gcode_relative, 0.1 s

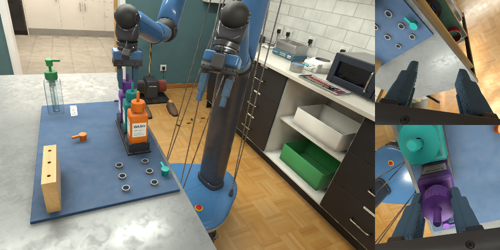R 482 76 178, -1 0 -100, 97 -26 -1, 39. L 390 414 254, 35 23 -91, -54 84 0, 56. Base. Camera 830 881 532, -54 -68 -50, -82 57 12

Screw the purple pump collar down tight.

T1 G91 G1 X0.2 Y0.1 Z-0.4 A0.0 B0.0 C-4.6 S50.1
